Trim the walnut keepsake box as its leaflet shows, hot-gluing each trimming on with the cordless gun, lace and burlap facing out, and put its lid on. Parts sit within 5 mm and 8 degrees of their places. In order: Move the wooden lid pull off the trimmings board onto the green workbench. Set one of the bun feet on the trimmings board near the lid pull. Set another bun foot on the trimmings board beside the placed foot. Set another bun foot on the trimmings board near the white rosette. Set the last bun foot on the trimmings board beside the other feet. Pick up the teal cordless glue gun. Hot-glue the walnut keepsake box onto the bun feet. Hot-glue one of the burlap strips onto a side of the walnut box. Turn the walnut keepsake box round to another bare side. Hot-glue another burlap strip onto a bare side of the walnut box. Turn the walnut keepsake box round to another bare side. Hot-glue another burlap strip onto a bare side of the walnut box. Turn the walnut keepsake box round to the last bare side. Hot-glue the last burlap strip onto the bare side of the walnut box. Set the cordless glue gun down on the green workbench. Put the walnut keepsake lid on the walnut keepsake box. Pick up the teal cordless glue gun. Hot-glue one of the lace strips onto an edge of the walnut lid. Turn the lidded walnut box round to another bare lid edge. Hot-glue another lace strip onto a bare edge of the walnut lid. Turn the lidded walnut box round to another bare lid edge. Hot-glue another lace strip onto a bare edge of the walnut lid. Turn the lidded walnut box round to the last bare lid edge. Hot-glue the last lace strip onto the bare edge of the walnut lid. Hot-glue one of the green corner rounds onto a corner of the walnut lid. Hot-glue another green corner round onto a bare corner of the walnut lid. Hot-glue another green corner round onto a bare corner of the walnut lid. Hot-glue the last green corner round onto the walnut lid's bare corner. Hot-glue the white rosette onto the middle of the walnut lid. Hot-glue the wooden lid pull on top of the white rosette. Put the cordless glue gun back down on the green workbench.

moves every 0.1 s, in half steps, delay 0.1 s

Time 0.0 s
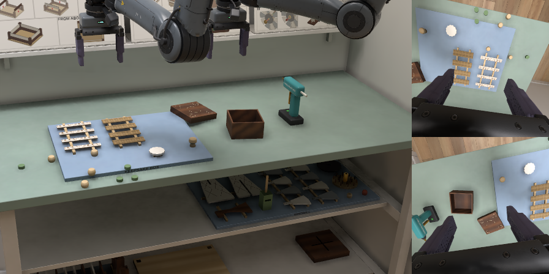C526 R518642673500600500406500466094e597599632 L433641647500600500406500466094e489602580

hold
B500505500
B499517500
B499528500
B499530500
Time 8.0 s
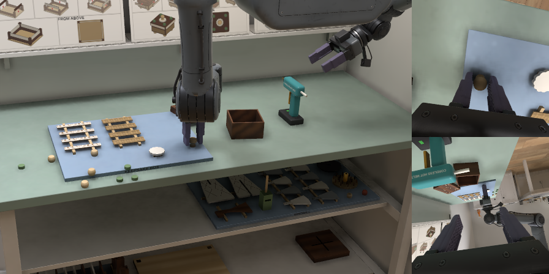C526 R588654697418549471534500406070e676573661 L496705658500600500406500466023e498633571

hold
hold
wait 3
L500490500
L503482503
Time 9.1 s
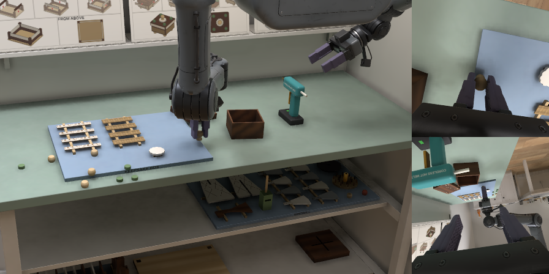C526 R588654697418549471534500406070e676573661 L504701663500600500406500466022e497633577

L553526533
L529532519
L510526506
L502518501501500498515
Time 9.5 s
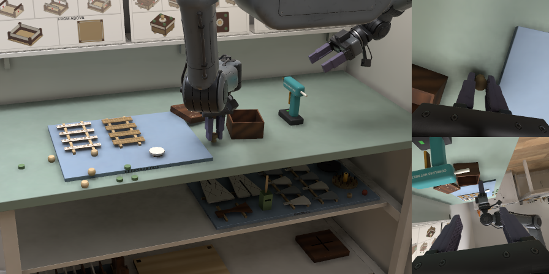C526 R588654697418549471534500406070e676573661 L512707668500600500406500466022e503632583

hold
hold
hold
hold
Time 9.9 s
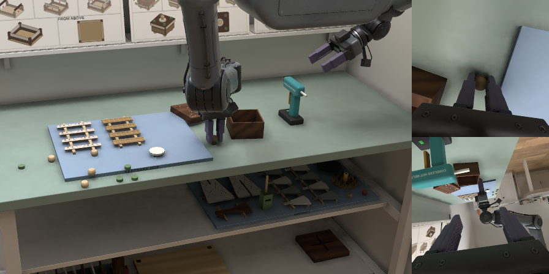C526 R588654697418549471534500406070e676573661 L512708668500600500406500466032e504632583

hold
hold
hold
L500492500
L500480500
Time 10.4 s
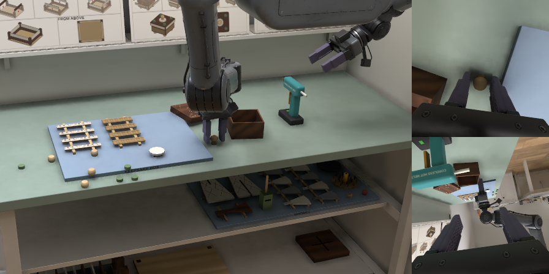C526 R588654697418549471534500406070e676573661 L512707668500600500406500466037e503632583

L492468499
L479460493499502502503
L452466484499506502500
L424480475500508500500
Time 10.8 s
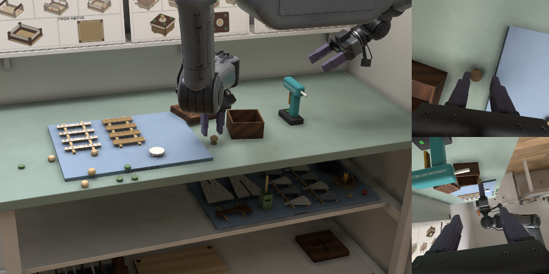C526 R588654697418549471534500406070e676573661 L507699667499600500405500468040e497633580

L404492466498508499500
L392498464500508500500
L389498465500510500500
L388498462500510500500
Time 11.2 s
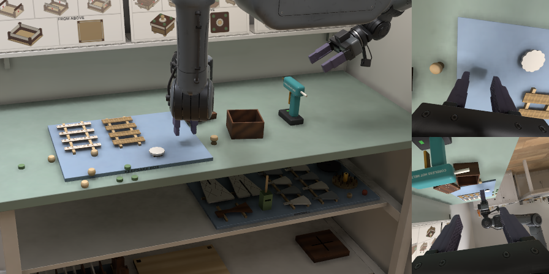C526 R588654697418549471534500406070e676573661 L484698659500600500403500474040e495633571

L387498464500510500500
L390500463499510502500
L390498463499510502500
L390498463500510500500
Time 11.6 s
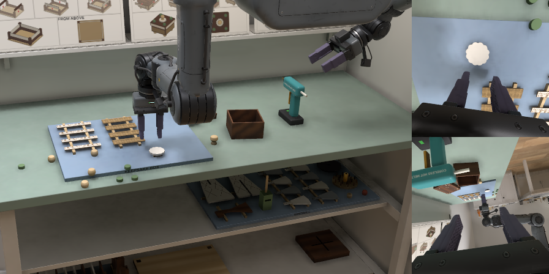C526 R588654697418549471534500406070e676573661 L459698650500600500402500482040e495633569

L389498465500508500500
L389498465499508502500
L397498466499508502500
L413500470500508500500
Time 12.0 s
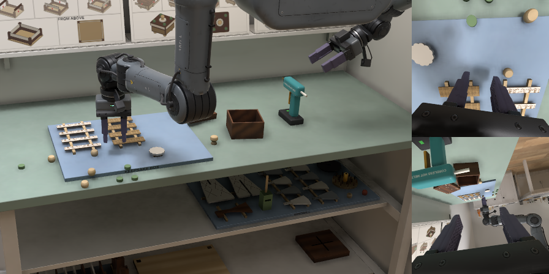C526 R588654697418549471534500406070e676573661 L435697642500600500401500489040e493633573

L443500481500506500500
L472498490
L489500495
hold
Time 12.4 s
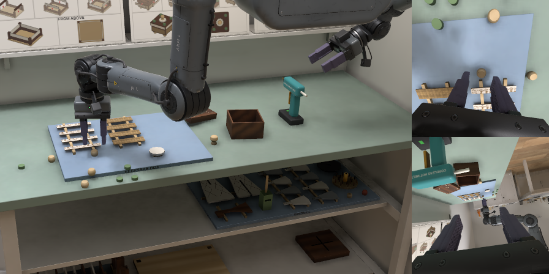C526 R588654697418549471534500406070e676573661 L427697639501600500400500491040e490633575

hold
hold
L500508500
L500516500
L500528500
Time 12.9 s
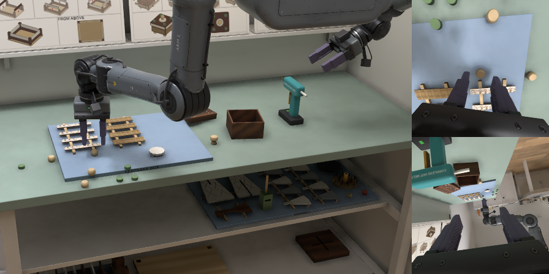C526 R588654697418549471534500406070e676573661 L427699639500600499400500491040e490633576

L500538500
L502534501
L500524500
hold
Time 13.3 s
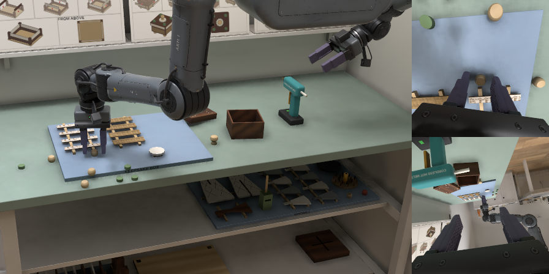C526 R588654697418549471534500406070e676573661 L427706639500600499400500491040e490633577

L500502500
L500500500502500501460
hold
hold
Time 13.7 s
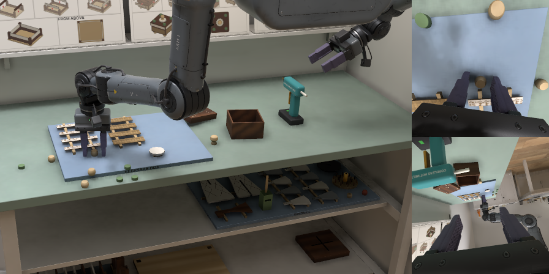C526 R588654697418549471534500406070e676573661 L427706639500600500400500491040e490633577

hold
hold
hold
hold
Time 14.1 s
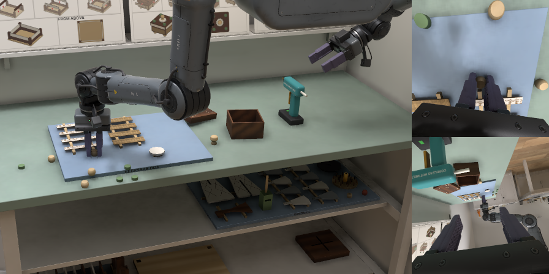C526 R588654697418549471534500406070e676573661 L427706639500600500400500491018e490633577

hold
L502492501
L506480502
L523470507497502501500
L546464515496502500500
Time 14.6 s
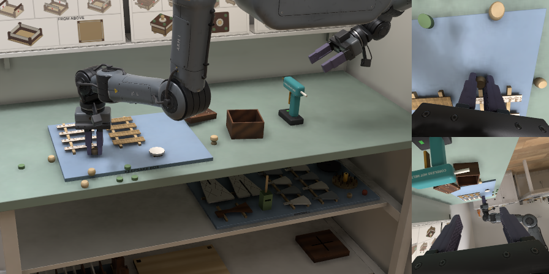C526 R588654697418549471534500406070e676573661 L428703639500600500400500491018e491633575

L574468524496502500500
L595474531496500500500
L608480532496500500500
L610486533
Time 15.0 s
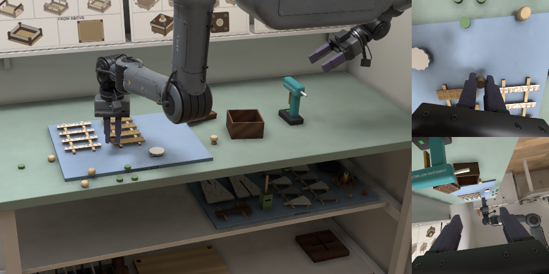C526 R588654697418549471534500406070e676573661 L446697645499600497400498492018e492633569

L612492534
L614498532
L612504532503498499500
L610510533
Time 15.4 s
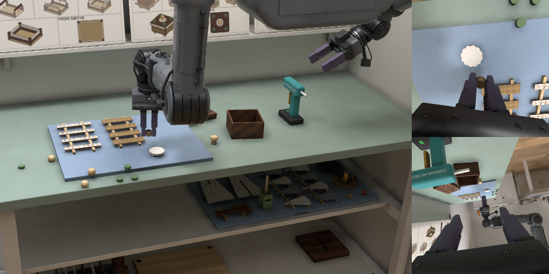C526 R588654697418549471534500406070e676573661 L471695652498600496400498492018e492633567

L607516534503500497500
L599524533505500498500
L574534524e529500525
L546538515503500499500
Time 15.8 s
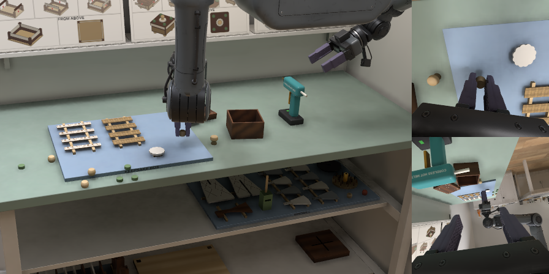C526 R588654697418549471534500406070e676573661 L493700660499600499400499492018e495633573

L523532507
L506524502
L497512501
L498504499500500500515
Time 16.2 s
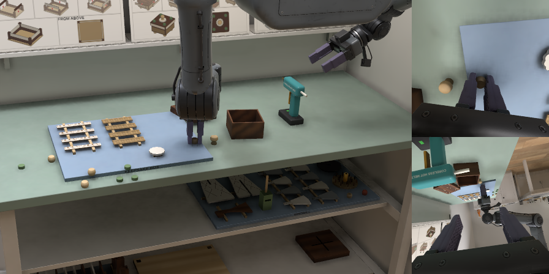C526 R588654697418549471534500406070e676573661 L497707661500600499400499491018e498633574

hold
hold
hold
hold
